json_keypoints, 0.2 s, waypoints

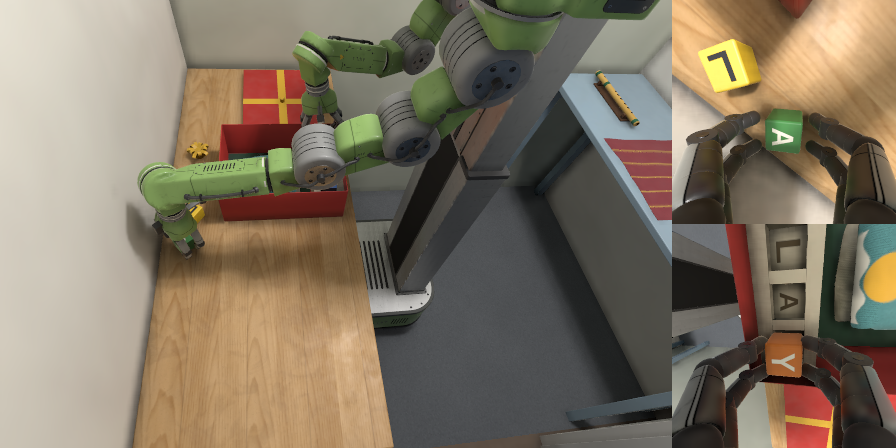R 269 -104 121, -16 0 -99, 99 -1 -16, 35, tips 18 -24 146, 18 26 146, -18 26 146, -18 -25 146. L 648 178 34, 9 -10 -99, -63 76 -14, 53, tips 18 34 146, 18 -34 147, -18 -34 146, -18 35 146. Base. Camera 399 689 894, -14 -52 -84, -99 11 10
{"right": {"points": [288.8, -103.8, 239.3, 242.5, -103.7, 125.3, 296.5, -104.1, 116.5], "thumb": [18.4, -24.4, 146.0], "index": [18.4, 26.3, 146.3], "middle": [-18.4, 26.0, 146.0], "ring": [-18.4, -24.8, 145.9]}, "left": {"points": [636.2, 190.2, 153.0, 624.4, 205.9, 29.2, 670.6, 150.4, 39.2], "thumb": [18.4, 34.5, 146.4], "index": [18.4, -34.4, 146.6], "middle": [-18.4, -34.4, 146.2], "ring": [-18.4, 34.6, 146.2]}, "base": [0.0, 0.0, 0.000]}

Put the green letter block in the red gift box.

{"right": {"points": [288.8, -103.9, 237.0, 249.6, -103.9, 121.8, 289.2, -104.2, 115.3], "thumb": [18.4, -8.2, 140.9], "index": [18.4, 1.0, 137.1], "middle": [-18.4, 0.9, 136.6], "ring": [-18.4, -1.9, 137.8]}, "left": {"points": [636.2, 190.1, 153.2, 627.5, 202.3, 30.0, 667.7, 154.0, 38.7], "thumb": [18.4, 29.5, 146.4], "index": [18.4, -29.4, 146.6], "middle": [-18.4, -29.4, 146.2], "ring": [-18.4, 29.6, 146.2]}, "base": [-0.1, 0.2, 0.000]}
